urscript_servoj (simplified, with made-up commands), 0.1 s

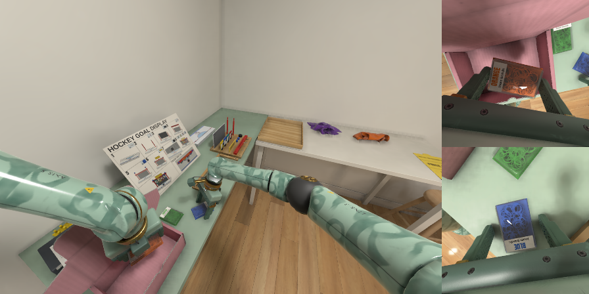R joints 71 15 -78 60 109 -84 -41, 545 -38 15, -10 36 -93, 97 26 0, 78. L joints 126 20 -137 126 97 -62 146, 399 140 125, 20 10 -98, 45 -89 0, 83. Torso joints 322. Base. Camera 158 -21 578, 81 -20 -55, -24 -97 0
right: servoj([1.2330, 0.2562, -1.3675, 1.0478, 1.9109, -1.4601, -0.7215])
right: rq_move(74)
left: servoj([2.2070, 0.3483, -2.3949, 2.2077, 1.6902, -1.0806, 2.5404])
left: rq_move(62)
set_torso([0.322])
set_base([0.000, 0.000, 0.0000])

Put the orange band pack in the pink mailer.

right: servoj([1.2286, 0.2554, -1.3669, 1.0477, 1.9042, -1.4502, -0.7251])
left: servoj([2.1725, 0.3410, -2.3864, 2.2009, 1.6660, -1.1111, 2.6108])
left: rq_move(70)
set_base([0.000, 0.000, 0.0001])
